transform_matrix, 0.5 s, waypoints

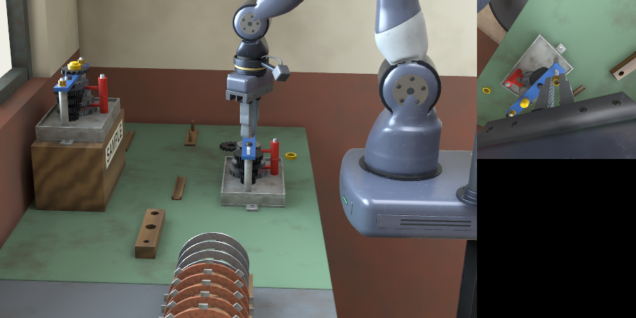R 364 -37 163, 0 0 -100, 49 87 0, 12. Camera 368 1437 669, 1 -93 -36, -100 -2 2
matrix: -0.874 0.485 0.005 0.364 0.485 0.874 -0.003 -0.037 -0.005 0.000 -1.000 0.163; gripper: 0.012

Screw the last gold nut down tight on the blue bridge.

matrix: -0.875 0.485 0.002 0.364 0.484 0.875 -0.002 -0.037 -0.003 -0.001 -1.000 0.151; gripper: 0.008
